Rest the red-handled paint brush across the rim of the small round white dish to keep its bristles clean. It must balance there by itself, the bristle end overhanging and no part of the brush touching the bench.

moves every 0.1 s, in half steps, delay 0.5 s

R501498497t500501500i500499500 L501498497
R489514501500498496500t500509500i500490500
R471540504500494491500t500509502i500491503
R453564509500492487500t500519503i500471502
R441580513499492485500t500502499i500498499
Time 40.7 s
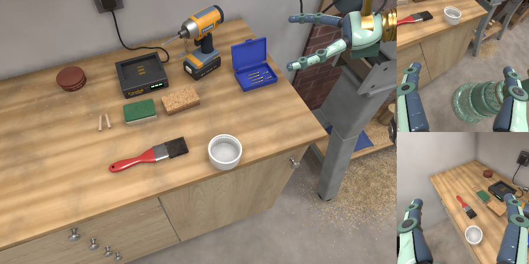C557 R535562325407531519520501598083t500451596i500549597e599606316 L477608241543552574590481460083t500550596i500451597e487621164

R438586515499492485500i500503497
R438588515499492485500t500495497i500510497
R438588515500492487500t500509500i500485498
R437586513500492487500t500526498i500462492
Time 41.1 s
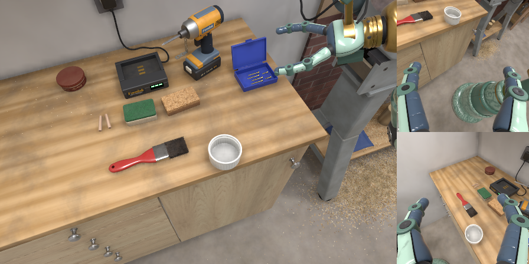C557 R529570326408537516517500599067t500461598i500538599e599609315 L477608241544552574590481460083t500550596i500451597e487620164

R437586513499492485500t500498500i500503500
R438588515499492485500i500515500
R439588514499492485500e453508509
R439588514499492485500e437526501
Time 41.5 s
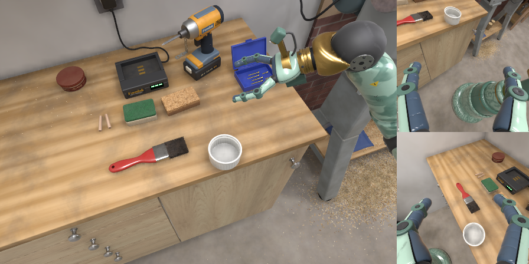C557 R515589330412547510511499599063t500462597i500536597e598611314 L477608241544552574590481460083t500550596i500451597e487620164

R437588513500492487500
R438588510502492486500
R439590509500492487500
R440590511500494487500
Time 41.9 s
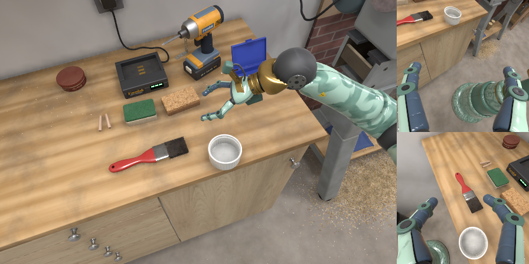C557 R501609334418556504505499600062t500462597i500535598e592610316 L477608241544552574590481460083t500550596i500451597e487621164

R442592510500496491500
R445592506
R454582503
R467564501
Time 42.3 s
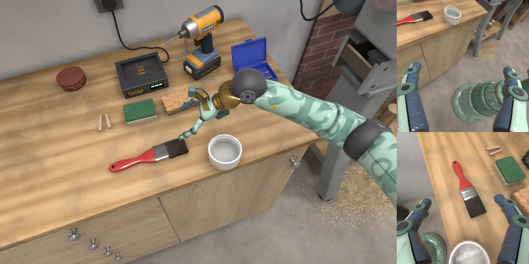C557 R489626337423564500499499600068t500460597i500539597e581615315 L477608241544552574590481460083t500550596i500451597e487620164

R482540500
hold
hold
hold
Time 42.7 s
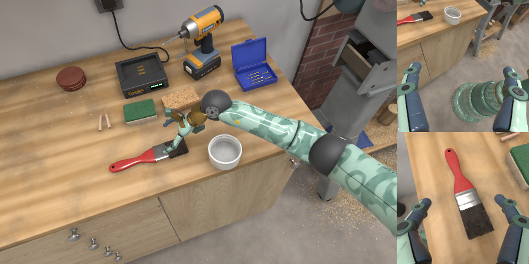C557 R475648339426568497497500600068t500460597i500539597e563621310 L477608240544552574590481460083t500550596i500451597e487620164

hold
hold
R504496495
hold
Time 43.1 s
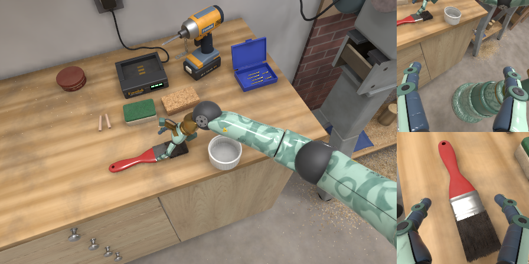C557 R473653339426568497497500600068t500460597i500539597e559622308 L477608240544552574590481460083t500550596i500451597e487621164

hold
hold
R496508500501500497500
R489522501
R487538500500500496500
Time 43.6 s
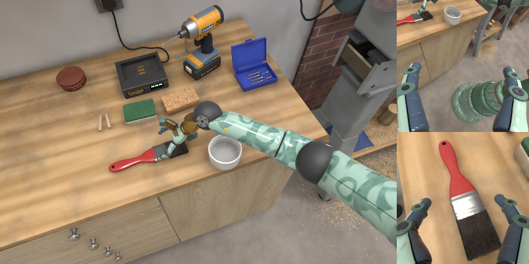C557 R473653339426568498497500600068t500460597i500539597e559622308 L477608240544552574590481460083t500550596i500451597e487621164

R488548499500500496500
R495540498500502496500
R499526498500502496500
R502514499501500497500
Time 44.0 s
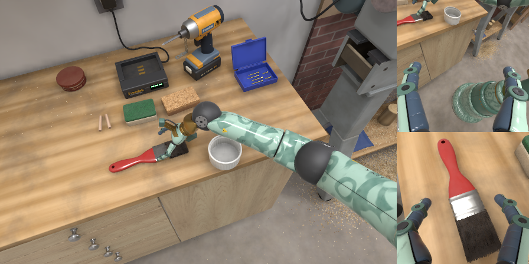C557 R472656340427569498497500600068t500460597i500539597e557622307 L477608240544552574590481460083t500550596i500451597e487620164

R502508499
hold
hold
hold
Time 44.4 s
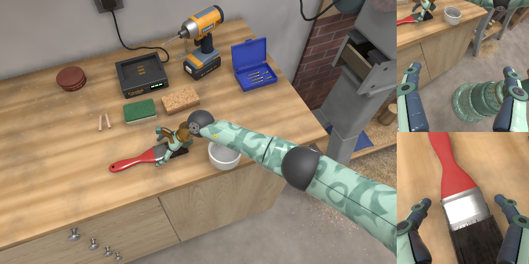C557 R470664340430571498497500600068t500460597i500539597e551622304 L477608240544552574590481460083t500550596i500451597e487621164

Rt500506500i500496500
hold
hold
Ri500496500
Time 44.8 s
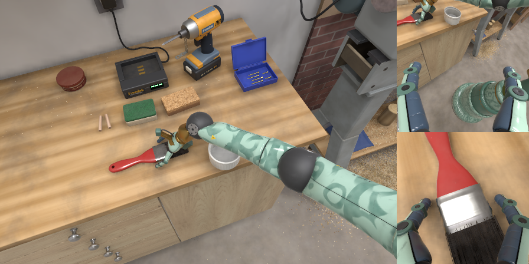C557 R469666340430571498497500600068t500460597i500539597e550621304 L477608240544552574590481460083t500550596i500451597e487621164

Ri500496500
R503498496t500496500i500496500
Ri500496500
Ri500496500
Ri500496500
Ri500495500
hold
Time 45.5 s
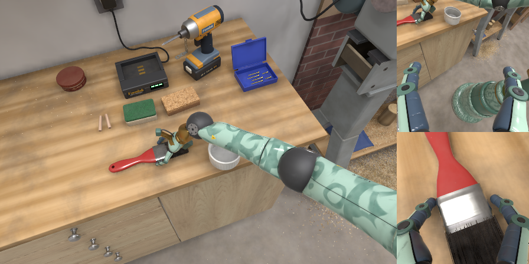C557 R470666340430571498497500600056t500466597i500533597e550621304 L477608240544552574590481460083t500550596i500451597e487621164

Ri500495500
Ri500495500
Ri500495500
Ri500495500
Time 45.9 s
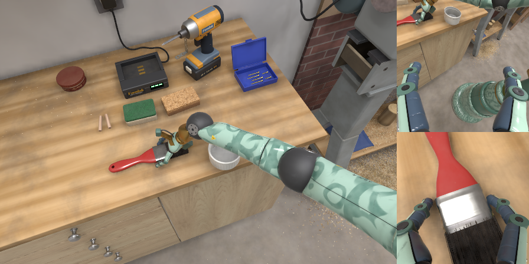C557 R469666340430571498497500600056t500462597i500529597e550621304 L477608240544552574590481460083t500550596i500451597e487621164

Rt500505500i500498499
Rt500515499i500486496
Rt500524497i500474490
Rt500528495i500467484
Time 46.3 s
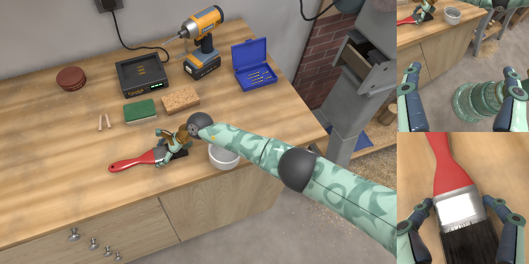C557 R469666340430571498497500600052t500462597i500525597e550621304 L477608240544552574590481460083t500550596i500451597e487621164

Rt500526496i500466484
Rt500527495i500465483
hold
hold
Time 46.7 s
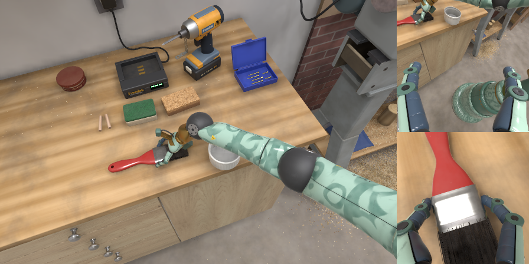C557 R469666340430571498497500600048t500464596i500523597e550621304 L477608240544552574590481460083t500550596i500451597e487621164

R507480496
R510460497
R520442499501506502500e537504515
R530430498500514504500e552506518
R549428495500516504500e570504522
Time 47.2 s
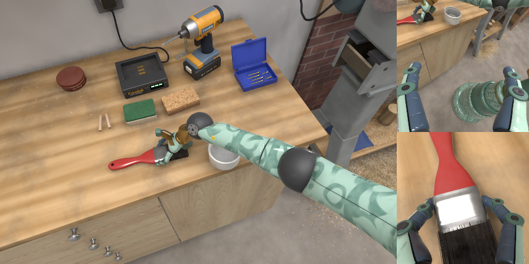C557 R469666340430571498497500600046t500466596i500523596e550621304 L477608240544552574590481460083t500550596i500451597e487621164

R566434493500516504500
R580450494500516504500
R588466495500514504500
R592480495500514504500
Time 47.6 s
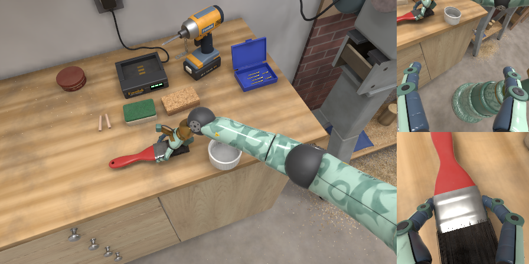C557 R472657340429571500500500600046t500466596i500523596e559622307 L477608240544552574590481460083t500550596i500451597e487620164

R594490494499516503500e597482499
R596500493501516502500e595480491
R593508492502514504500e590478487
R584514492500512504500e577484480
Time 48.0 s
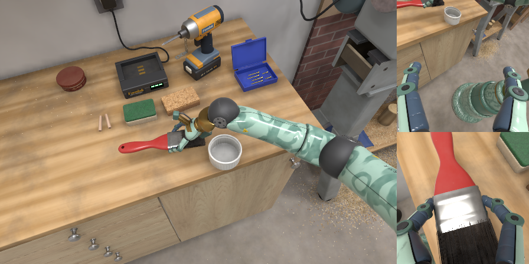C557 R487645339428569509512500599046t500466596i500523596e579621312 L477608240544552574590481460083t500550596i500451597e487620164

R573520493499510503500
R555524496500506500500
R537522497
R519512497
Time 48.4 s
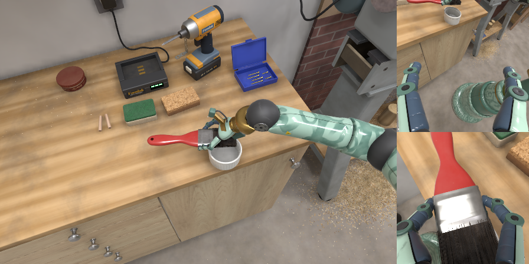C557 R507644338428567518524499597046t500466596i500523596e600616310 L477608240544552574590481460083t500550596i500451597e487620164

hold
hold
hold
hold
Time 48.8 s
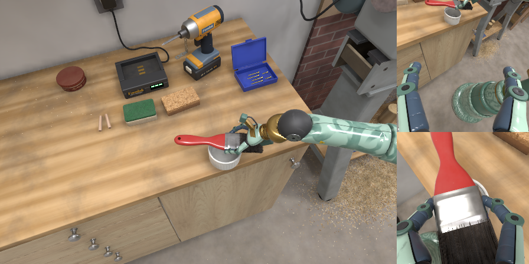C557 R520648338428566522529500596046t500466596i500523596e611616305 L477608240544552574590481460083t500550596i500451597e487620164

hold
R501500497
hold
hold
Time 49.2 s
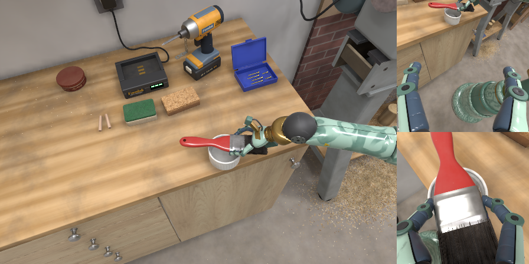C557 R522649338428566522529500596046t500466596i500523596e611616305 L477608241544552574590481460083t500550596i500451597e487620164

hold
R501508497
R499518498500502500500
R500518500
R500514500
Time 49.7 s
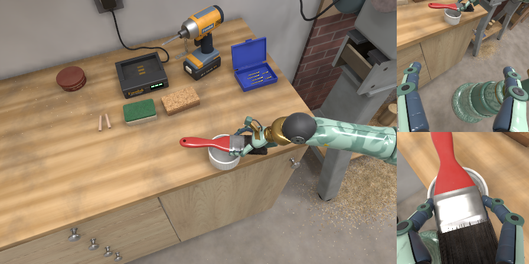C557 R521650338428566522529500596046t500466596i500523596e611616305 L477608241544552574590481460083t500550596i500451597e487620164

R501510497
R501506497
hold
hold
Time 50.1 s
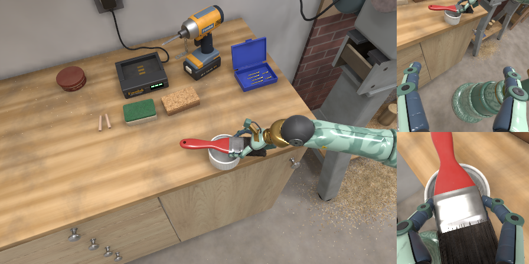C557 R521653338428566522530500595046t500466596i500523596e610617304 L477608241544552574590481460083t500550596i500451597e487620164

Rt500520498i500473490
Rt500507500i500490498
Rt500499500i500501500
Rt500497500i500503500
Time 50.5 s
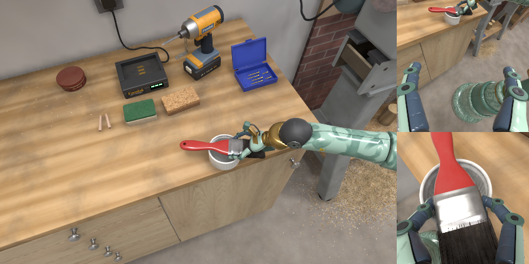C557 R521655338428566522530500595046t500466596i500523596e610618304 L477608240544552574590481460083t500550596i500451597e487620164

Rt500495500i500505500
Rt500494500i500513500
Rt500497500i500511500
Rt500503500i500507500
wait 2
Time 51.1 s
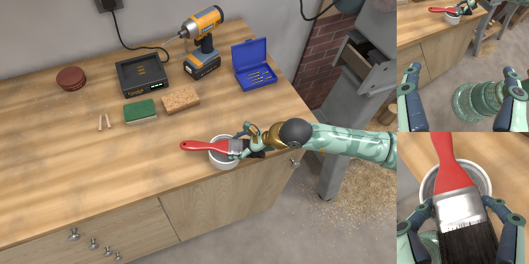C557 R521655338428566523530500595051t500463596i500525596e610618304 L477608241544552574590481460083t500550596i500451597e487620164

R503496496t500499500i500503500
R503484496
R505466497t500496500i500505500
R513446495500500496500t500489500i500512500
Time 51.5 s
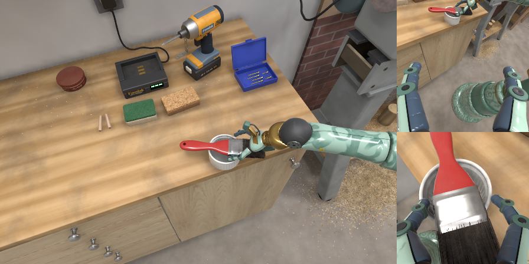C557 R521655338428566523530500595062t500463596i500535597e610618304 L477608241544552574590481460083t500550596i500451597e487620164

R524430490498500492500
R539422484497500490500
R552422482496500488500
R553434481497500490500
R548452484498500492500
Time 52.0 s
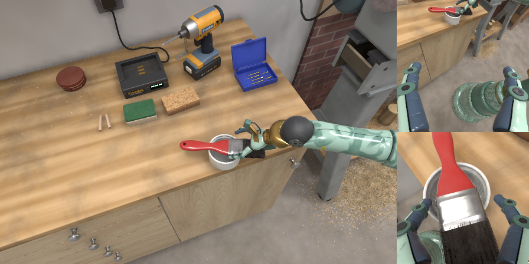C557 R522650338429566523530500595068t500460596i500539597e612615305 L477608241544552574590481460083t500550596i500451597e487620164

R528474490
R511490494
hold
hold
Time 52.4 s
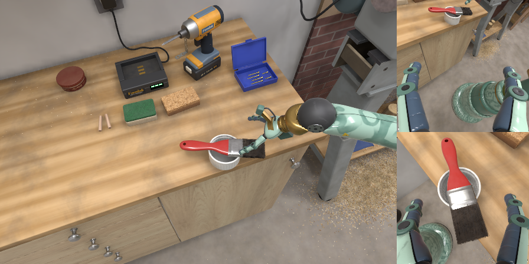C557 R531634335434572521530500595083t500451596i500549597e619610303 L477608240544552574590481460083t500550596i500451597e487620164

hold
hold
hold
hold
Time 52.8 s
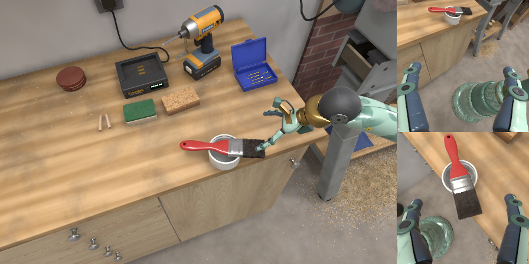C557 R535630333436574520530500595083t500451596i500549597e621610301 L477608241544552574590481460083t500550596i500451597e487620164

hold
hold
hold
hold
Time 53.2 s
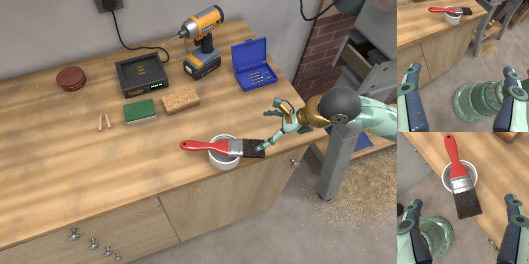C557 R535630333436574521530500595083t500451596i500549597e621610301 L477608241544552574590481460083t500550596i500451597e487620164

hold
hold
hold
hold
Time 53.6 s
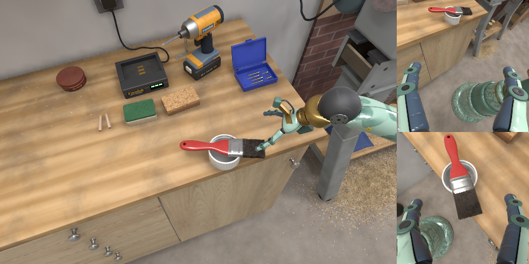C557 R535630333436574521530500595083t500451596i500549597e621610301 L477608241544552574590481460083t500550596i500451597e487620164

done
